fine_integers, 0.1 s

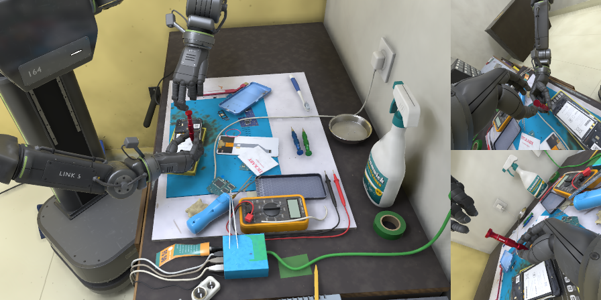R 501 96 94, -42 91 0, 88 41 -24, 7, tips 12 30 104, 22 48 106, 5 51 104, -9 36 47, -18 35 43. L 500 100 202, -8 -1 -100, -42 91 2, 32, tips 13 -17 104, 20 -61 106, 5 -61 105, -8 -33 55, -18 -33 50. Camera 1048 -332 707, -51 51 -69, 73 68 -5
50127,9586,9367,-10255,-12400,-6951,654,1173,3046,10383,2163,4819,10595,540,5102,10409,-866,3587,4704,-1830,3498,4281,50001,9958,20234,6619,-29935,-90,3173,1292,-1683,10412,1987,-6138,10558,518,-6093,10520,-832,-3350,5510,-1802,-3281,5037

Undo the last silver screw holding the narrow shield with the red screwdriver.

50128,9583,9369,-10254,-12398,-6951,0,1421,4681,9727,1770,3693,10166,490,4421,10079,-878,3611,4697,-1795,3498,4272,49906,9978,18565,6637,-30033,-8,2504,1288,-2030,10494,1988,-5798,10558,519,-5747,10598,-840,-3340,5527,-1780,-3283,5050
